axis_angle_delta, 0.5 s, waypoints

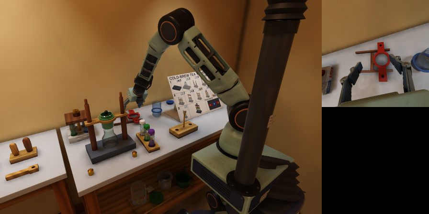R 670 126 840, 65 -2 -76, -4 -100 0, 96. Base. Camera -260 537 1278, 76 -51 -40, -56 -83 -1

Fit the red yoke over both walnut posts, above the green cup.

position: 1.7 -2.1 -3.4; rotation: -0.02 0.05 -1.00 10.6
base: 0.0 0.0 0.0
